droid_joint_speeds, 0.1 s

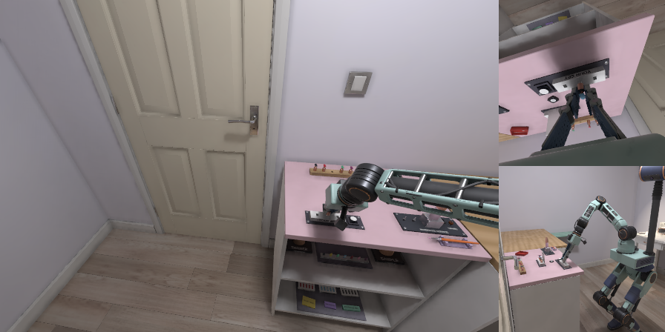R joints -97 -53 -92 129 -90 46 60, 515 -115 55, 51 -4 -86, 9 100 0, 14. Torso joints 230. Base. Camera 8 140 584, 82 5 -57, 6 -100 0

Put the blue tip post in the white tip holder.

[-0.03, -0.02, -0.08, 0.03, -0.12, -0.03, 0.09, 0.96, 0.000, 0.000, 0.000, 0.00]
